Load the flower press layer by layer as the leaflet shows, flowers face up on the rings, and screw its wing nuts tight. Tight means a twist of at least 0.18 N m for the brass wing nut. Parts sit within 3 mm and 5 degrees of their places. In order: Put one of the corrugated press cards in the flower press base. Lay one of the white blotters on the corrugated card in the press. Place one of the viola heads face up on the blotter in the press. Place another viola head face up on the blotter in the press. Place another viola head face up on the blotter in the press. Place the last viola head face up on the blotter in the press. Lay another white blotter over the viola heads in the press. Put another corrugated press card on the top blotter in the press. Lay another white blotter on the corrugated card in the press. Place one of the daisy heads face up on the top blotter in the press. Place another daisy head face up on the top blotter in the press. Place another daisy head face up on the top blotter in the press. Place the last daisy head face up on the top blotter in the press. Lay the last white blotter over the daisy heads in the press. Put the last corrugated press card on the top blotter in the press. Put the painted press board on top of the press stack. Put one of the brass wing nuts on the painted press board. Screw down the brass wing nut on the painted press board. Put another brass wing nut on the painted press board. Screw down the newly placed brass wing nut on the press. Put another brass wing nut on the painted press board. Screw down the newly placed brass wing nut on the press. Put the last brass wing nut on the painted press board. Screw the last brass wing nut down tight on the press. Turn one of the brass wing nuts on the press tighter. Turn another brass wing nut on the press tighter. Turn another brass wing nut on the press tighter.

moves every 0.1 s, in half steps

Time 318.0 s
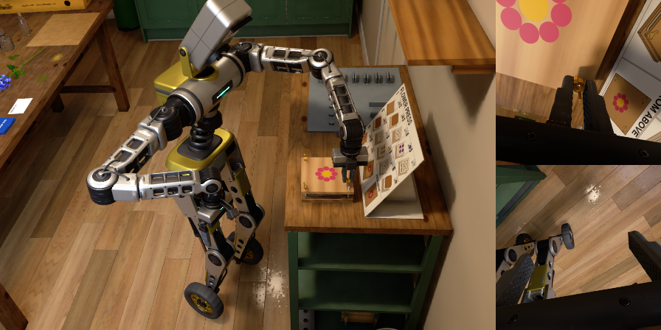C542 R454788492500600500445500416110e383725485 L562796546500600500600500502013e547719613

L504508495
hold
hold
hold
L503500497500504500500
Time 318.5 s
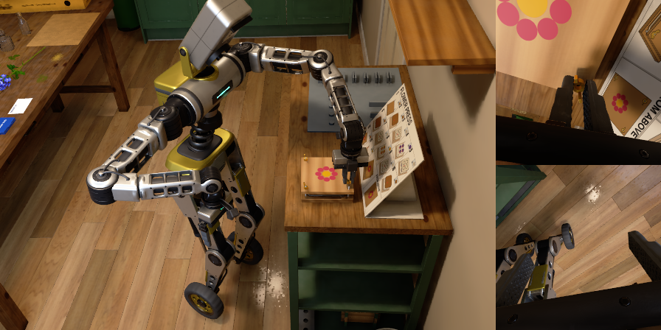C542 R454788492500600500445500416110e383725485 L563796545500600500600500502013e547720613

L502502491500506500500
L502504488500506500500
L503504490500506500500
L502506494
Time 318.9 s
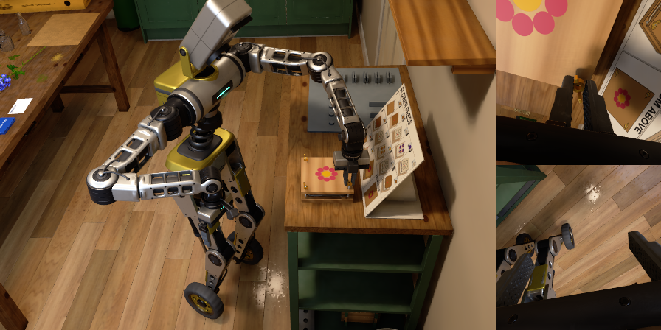C542 R454788492500600500445500416110e383725485 L563797543500600500600500497013e546721611

L500510497500502500500
L501512498
L500512500
L502514501
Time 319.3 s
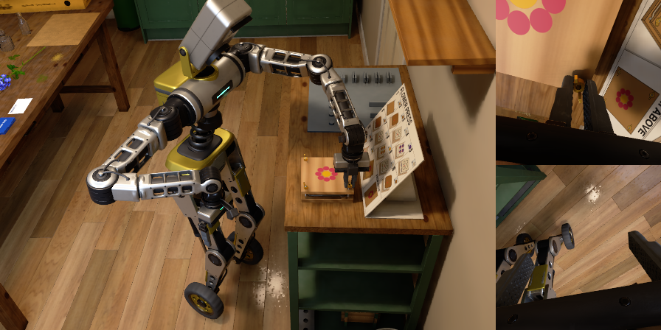C542 R454788492500600500445500416110e383725485 L563799543500600500600500496013e546723610

L502512501
L500510503
hold
hold
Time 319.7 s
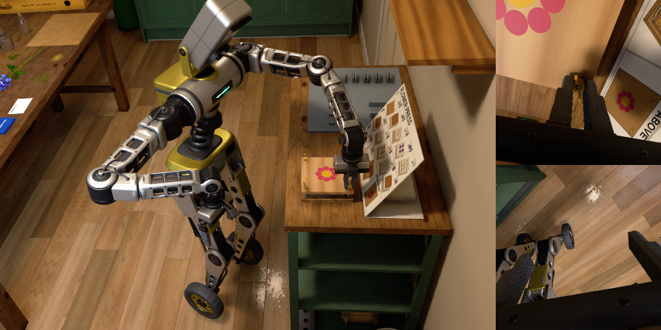C542 R454788492500600500445500416110e383725485 L563800543500600499600500497013e546723610

L500506503503548500500
L500506503501594498500
L500506503500612500500e503506500
L500506503502612501500
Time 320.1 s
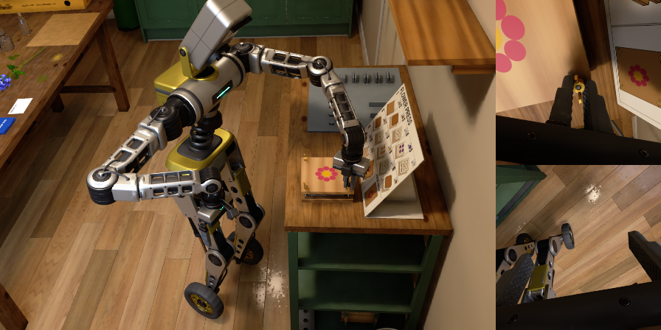C542 R454788492500600500445500416110e383725485 L563800543500600499584499445013e546724610

L500506503503614500500
L500506503500614500500e502504501
L502506501500614500500
L502506501501614498500
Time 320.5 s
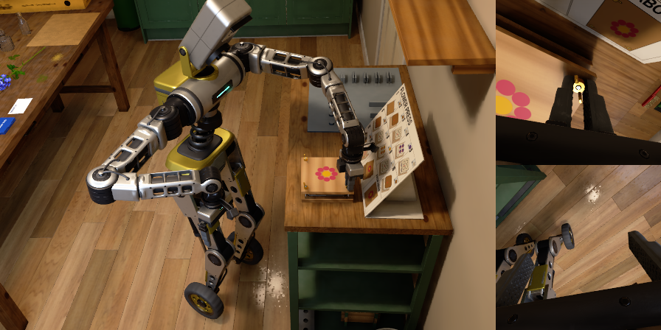C542 R454788492500600500445500416110e383725485 L563800543500600500505500400013e546725610

L502506501501614498500
L502504501502614501500e500506497
L502504501502614501500
L502504501501614498500
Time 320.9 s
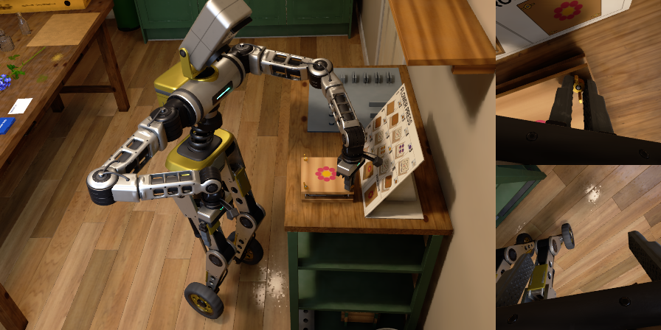C542 R454788492500600500445500416110e383726485 L563800543500600500429500430013e546727610

L500504500500612500500e499500502
L500504500500612500500
L500504500500614500500
L500504500500614500500
